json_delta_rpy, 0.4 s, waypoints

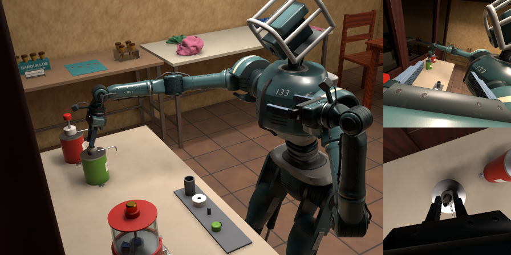R 654 -487 984, 33 -2 -94, -5 -100 0, 28. L 243 216 1300, 24 -97 -7, -97 -23 -8, 110. Base. Camera 935 1022 1751, -40 -80 -44, -88 47 -5

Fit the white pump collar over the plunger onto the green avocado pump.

{"right": {"position": {"x": -1.9, "y": 0.6, "z": 6.4}, "rotation": {"roll": 0.3, "pitch": -0.4, "yaw": -0.4}}, "left": {"position": {"x": 0.2, "y": -0.1, "z": -0.2}}, "base": {"forward": -0.6, "left": -0.4, "turn_left": 0.0}}
